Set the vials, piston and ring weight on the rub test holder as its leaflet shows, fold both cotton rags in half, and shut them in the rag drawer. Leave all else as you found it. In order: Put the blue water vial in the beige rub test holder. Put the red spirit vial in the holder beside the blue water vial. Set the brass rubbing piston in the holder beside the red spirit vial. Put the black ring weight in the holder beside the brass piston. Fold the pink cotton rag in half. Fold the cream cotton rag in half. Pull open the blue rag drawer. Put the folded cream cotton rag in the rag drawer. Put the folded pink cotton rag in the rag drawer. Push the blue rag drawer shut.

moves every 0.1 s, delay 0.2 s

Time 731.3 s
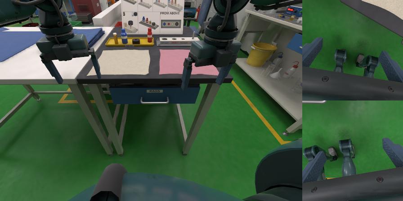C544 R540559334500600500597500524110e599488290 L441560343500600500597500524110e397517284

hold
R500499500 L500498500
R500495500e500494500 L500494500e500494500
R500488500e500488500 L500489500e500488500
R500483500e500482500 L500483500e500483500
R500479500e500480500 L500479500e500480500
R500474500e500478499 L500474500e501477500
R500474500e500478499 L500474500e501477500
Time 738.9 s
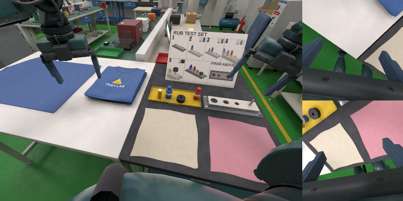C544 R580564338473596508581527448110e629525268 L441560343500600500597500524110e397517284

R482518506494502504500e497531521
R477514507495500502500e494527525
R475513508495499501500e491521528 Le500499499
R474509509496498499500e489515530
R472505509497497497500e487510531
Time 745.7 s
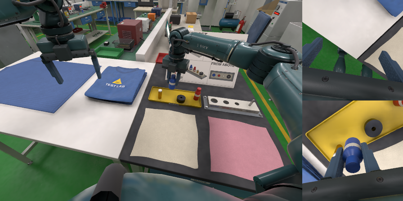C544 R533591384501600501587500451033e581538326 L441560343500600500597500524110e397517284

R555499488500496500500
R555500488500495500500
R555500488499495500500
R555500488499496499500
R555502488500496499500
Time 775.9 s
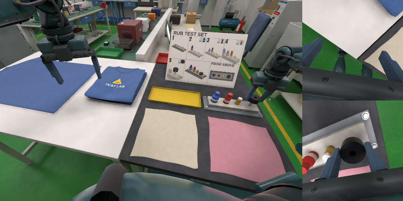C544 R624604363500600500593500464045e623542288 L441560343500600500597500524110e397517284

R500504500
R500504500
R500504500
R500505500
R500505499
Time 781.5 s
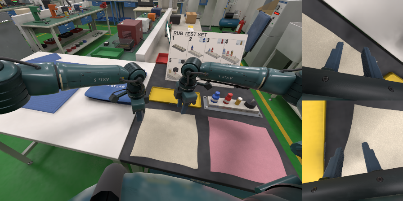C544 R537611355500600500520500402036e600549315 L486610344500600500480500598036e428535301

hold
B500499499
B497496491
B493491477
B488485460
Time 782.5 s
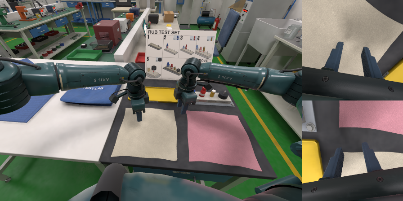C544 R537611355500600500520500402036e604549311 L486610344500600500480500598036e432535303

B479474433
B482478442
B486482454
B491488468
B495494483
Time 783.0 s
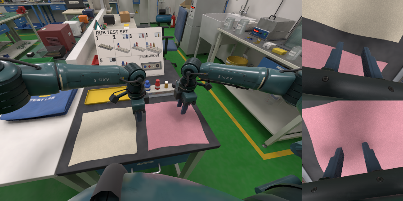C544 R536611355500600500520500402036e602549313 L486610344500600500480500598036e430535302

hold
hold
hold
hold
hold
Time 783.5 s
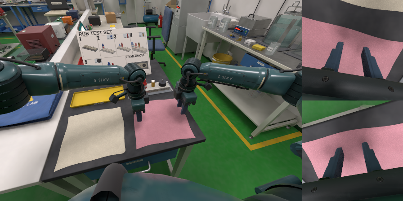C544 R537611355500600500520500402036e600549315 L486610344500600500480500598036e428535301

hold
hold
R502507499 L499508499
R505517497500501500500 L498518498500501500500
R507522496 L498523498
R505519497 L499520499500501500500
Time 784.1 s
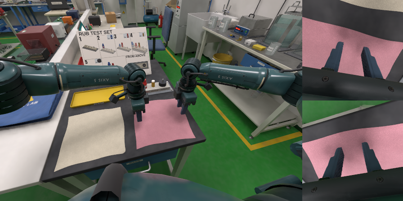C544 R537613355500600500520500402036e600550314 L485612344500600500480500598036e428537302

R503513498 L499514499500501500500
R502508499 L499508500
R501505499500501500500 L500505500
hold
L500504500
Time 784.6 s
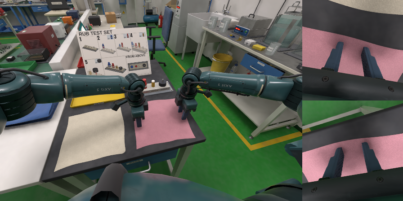C544 R539620354500600500519500402036e601552314 L485620344500600500481500598036e428541302

R501504499499500500490 L500504500500500500490
R501504499500500500490 L500503500500500500490
R501504499500500500490 L499503500500500500490
R501503500500500500490 L499503500500500500490
R501503501499500500490 L499503501500500500490
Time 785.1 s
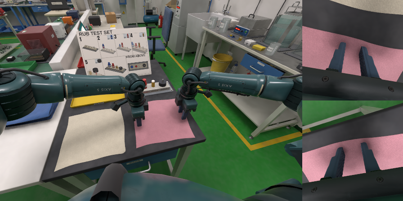C544 R539620354500600500518500402027e601552313 L485619343500600500481500598023e428540302

R501503501500500500490 L499503500500500500491
R500504500500500500491 L500503500499500500494
R501504500500500500492
R501503500500500500495 L500503500500501500495
hold
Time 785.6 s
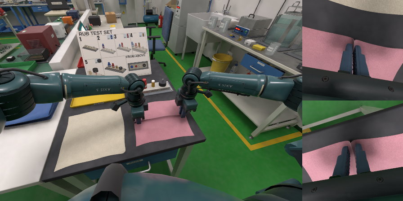C544 R539620354500600500518500402007e601552314 L485619344500600500481500598004e428541302

L500504499
hold
R500504501
L500503500499500500500
hold
hold
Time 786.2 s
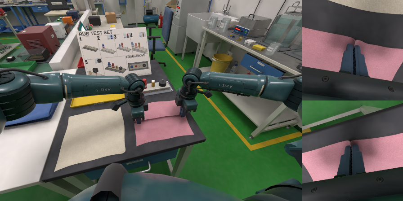C544 R539620354500600500518500402002e601552314 L485619344500600500482500598002e428540302

R499493507 L499492504
R497482513 L498480509
R494469519 L497467515500499500500
R493463522500499500500 L496461517
R492460525 L496459521500499500500
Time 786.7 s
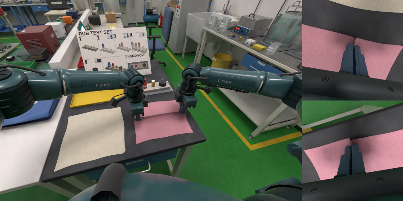C544 R538613358500600500518500402002e599550315 L484612347500600500481500598002e428537302

R492460527 L495459524
R493460528500499499500 L494460525500499501500
R494463524 L495464520
R500478499500499500500 L502480496500499500500
R507495473 L507499471
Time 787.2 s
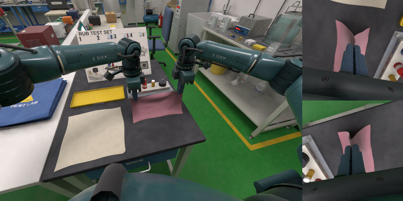C544 R534592371500600500520500402002e590543322 L482591358500600500480500598002e434529302

R512509458500499500500 L510511457500499500500
R511516455 L511517455
R511523456499499500500 L511522457499499500500
R511526458 L511526459
R510530461499499500500e521505481 L509529462500499500500e495505499
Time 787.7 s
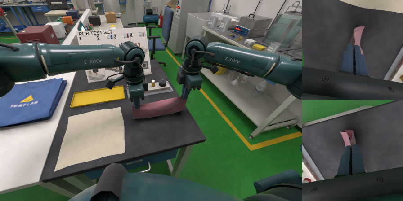C544 R539596353500600500522500402002e603545313 L487596339500600500478500598002e425527300

R509532464 L508532465500499500500e497507500
R508534468500499500500 L508533470e502511502
R506533473 L507533474499499499500e502513502
R505529479 L506529479e503513502
R504523484 L504522485
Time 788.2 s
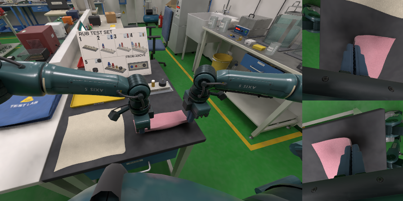C544 R543613335500600500523500403002e611548305 L491613322500600500477500597002e424532300

R502513491 L502512492
R501505497499499500500 L500505497
hold
hold
hold
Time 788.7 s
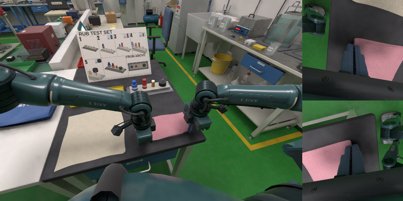C544 R544619331500600499524499403002e612550303 L492619318500600500477500597002e425535301

R500500500500500500514 L500500500500500500514
hold
hold
hold
R500498500500500500520 L500498501500500500520
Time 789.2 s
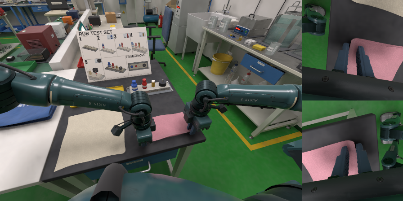C544 R544619331500600500524499403016e612550303 L492619318500600500477501597016e425535301

R499487500 L500488501
R497476500 L497476501
R485472502 L485471501
R470475503 L471475502
R456486504 L458486504500499500500
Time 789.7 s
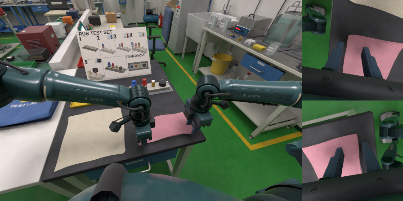C544 R541611331500600500524500403036e611548305 L489611318500600500477500597036e421531300

R449497504 L450497505
R446503504 L446503505
R446504504 L446504505500500501500
R446504504 L446504505e465498476
R446504504 L447504504
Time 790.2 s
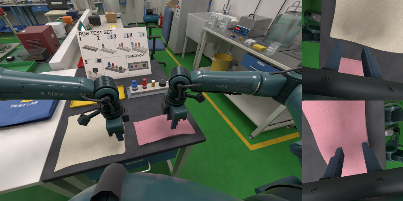C544 R516608333500600499524499403036e590552321 L464608320500600500476500597036e401528290

R446503505501499501500 L446503505
R446503505e448502512 L446504505
R446503505e446499509 L447504505500499501500
R446504504 L447504505
R449503504 L450503504
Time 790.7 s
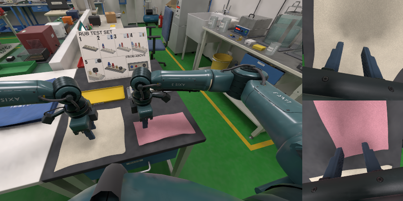C544 R487610336500600500525500403036e562553329 L436610323500600500475500597036e385529276

R454502504 L455503504
R462502504 L464503503e489501484
R471502503 L472502502e493499489
R484501502 L484500502
hold
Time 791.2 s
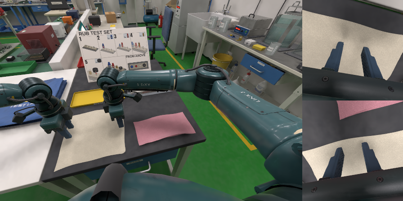C544 R465611338500600500525500403036e540554328 L415611325500600500475500597036e377531266

L500500500
L500500500
R501502500 L500502500
R502511499 L499510498
R504520499500499500500 L499519496501499500500
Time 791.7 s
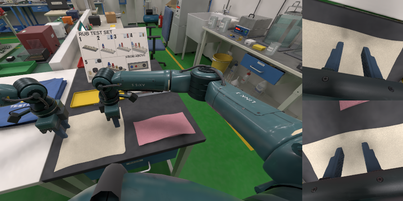C544 R464612338500600500525500403036e539554328 L414612325500600500475500597036e377531266

R504522499 L498522495
R503519499 L498519495
R502512499 L499513497
R501507500 L500507499
hold
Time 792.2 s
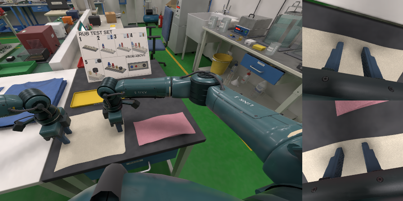C544 R465620338499600500526501403036e540558327 L413620323500600501474499597035e376535266

R501506500500499499490 L499505499500500500464
R501505500500499499490 L499504499
R501504500500500500490
R500504501500500500490 L499503502
R500503501500500500490
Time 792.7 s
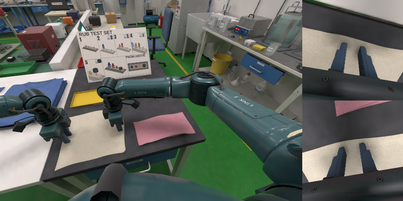C544 R465620338500600500526500403025e540558328 L413620323500600500474500597014e376535266

R500503501500500499491
R500504500500500500492
L499502502
R500503500500500500495
L499503501
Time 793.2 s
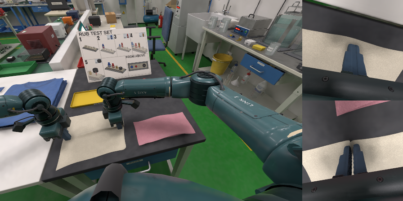C544 R465620338500600500526501403005e540558327 L413620323499600501474499597000e376534265

hold
hold
R500504501
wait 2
L500497501
L500493501500500500540
L500493501
hold
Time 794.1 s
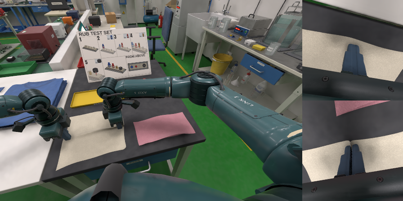C544 R465620337500600500526500403002e540558327 L413619323499600501474499597000e376534265

hold
hold
hold
hold
hold
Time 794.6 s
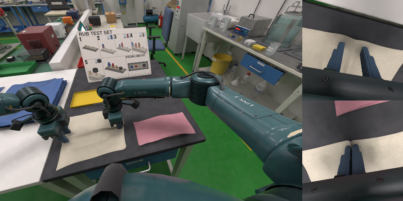C544 R465620337500600500526500403002e540558327 L413617323500600501474499597040e376534265

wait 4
L499500501
hold
hold
L500501501
hold
hold
L500504500499500499500
L500508500
L500508500
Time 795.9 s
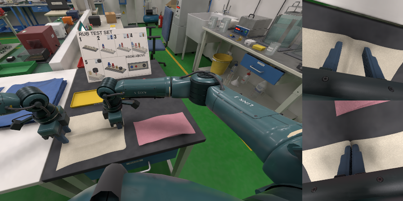C544 R465620337500600500526500403002e540558327 L413618323500600501474499597040e376534265

L500506501499500500500
L500504501
L500505501
hold
hold
L500504500
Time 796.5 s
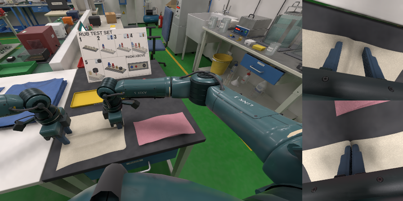C544 R465620338500600500526500403002e539558328 L413620323500600500474500597040e376535266

L500504500500500500490
L500504501500500500490
L500503500500500499490
L499504500500500499490
L499504500500500500490
L499504500500500500490
L500504500500500500490
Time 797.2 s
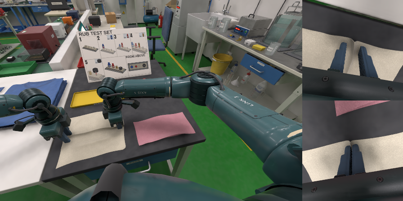C544 R465620337500600500526500403002e540558327 L413620323500600500474500597019e376535266

L499504500500500500494
L499504500499500500495
hold
L499504500
hold
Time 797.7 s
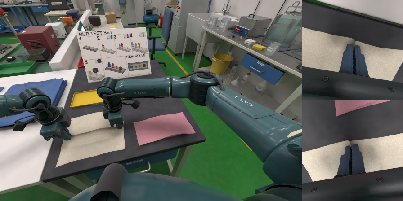C544 R465620337500600500526500403002e539558327 L413620323500600499474501597002e377535266

hold
hold
hold
hold
L499505500
hold
L499504500
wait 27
L499505500
hold
L499504500
hold
hold
hold
R499491507 L498492507
R496478513 L496478514
R494463519 L496464521
R493456521 L495457524501501500500
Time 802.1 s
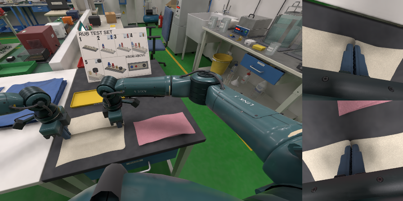C544 R465616340500600500526500403002e539555327 L412616326500600499474501597002e377533266

R492454526500501500500 L494455528
R492457527 L493457528
R495463517 L496462519
R499471501 L500470504
R505490479 L505489480e492491485
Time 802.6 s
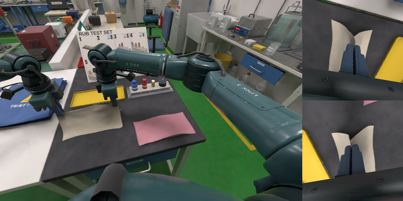C544 R462594351500600500525500403002e533543328 L410594338500600500475500597002e381526270

R510508461500501500500 L509508461e485497475
R513521452 L511521452500501500500
R513526452 L512525453
R512531455 L511530456
R511535458 L510534459
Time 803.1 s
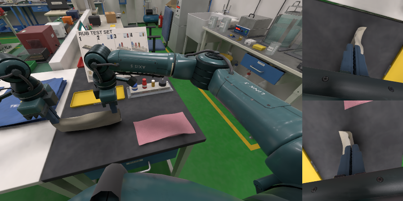C544 R466596333500600501524501403002e541546329 L414597320500600500476500597002e374526259

R509537463499501500500 L509537463
R508538468 L508538468e495511491
R506533476 L506534476500501500500e497510495
R505526482 L505526482
R503515490 L503515490
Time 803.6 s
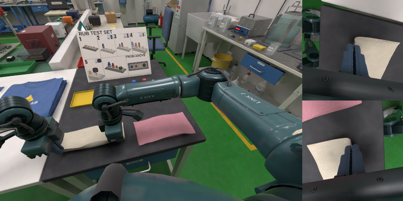C544 R470615315500600500524500403002e544557328 L418615303500600500476500597002e370533252

hold
hold
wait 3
R499500501
hold
hold
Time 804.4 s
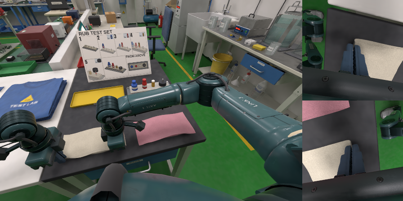C544 R471619313500600500524500403002e545559328 L419619300500600500477500597002e370534252

hold
R500500500500500500514 L500500500500500500514
hold
hold
hold
R500495500500500500514 L500495500500500500514
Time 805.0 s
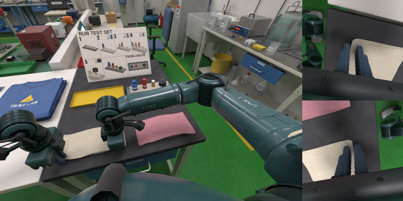C544 R471619313500600500524500403016e545559328 L419619300500600500477500597016e370534252

R500485500 L499485500
R500477500 L499477500
R500477500 L500476500
R500483500 L500483500
R500492500 L500492500
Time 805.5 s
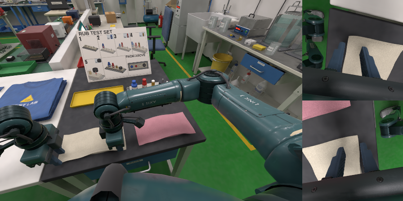C544 R471612313500600500524500403030e544555329 L419612300500600501477499597030e369532250

hold
hold
R500500500
B497500500
B486500500
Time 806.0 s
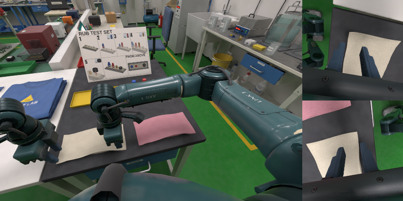C544 R471609313500600500524500403030e544554329 L419609300500600500477500597030e369531249

B471500499
B457500499
B447501499
B441501499
B439500498
